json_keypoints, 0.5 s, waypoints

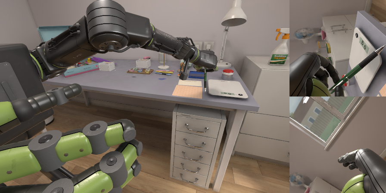R 459 -37 1009, 49 87 6, 87 -49 2, 96, tips 15 -12 123, 21 106 124, 4 106 125, -13 107 122, -28 104 102. L 584 586 872, 1 80 -60, -100 -3 -5, 0, tips 20 -36 106, 20 -55 107, 6 -46 61, -10 -44 55, -22 -42 50. Camera 553 -120 1075, -34 82 -45, 93 36 -5
{"right": {"points": [400.8, -141.4, 1001.5, 408.8, -8.6, 1007.7, 509.9, -65.4, 1009.6], "thumb": [14.9, -12.0, 123.1], "index": [21.1, 105.6, 124.2], "middle": [3.9, 106.3, 125.3], "ring": [-12.6, 106.7, 121.6], "little": [-28.2, 104.3, 102.2]}, "left": {"points": [582.9, 489.1, 943.0, 573.9, 585.3, 871.1, 593.9, 585.8, 872.1], "thumb": [19.7, -36.3, 105.5], "index": [20.1, -54.9, 107.1], "middle": [6.4, -45.8, 61.4], "ring": [-9.9, -43.9, 54.9], "little": [-22.3, -42.2, 49.9]}}

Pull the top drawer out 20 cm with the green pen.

{"right": {"points": [401.0, -141.9, 1001.4, 409.0, -9.0, 1007.7, 510.1, -65.7, 1009.7]}, "left": {"points": [653.7, 397.4, 853.4, 636.7, 512.3, 821.8, 657.1, 513.7, 822.4], "thumb": [20.8, -47.1, 100.6], "index": [21.8, -43.9, 99.0], "middle": [6.4, -45.4, 62.6], "ring": [-10.1, -43.5, 55.3], "little": [-21.3, -42.2, 50.9]}}
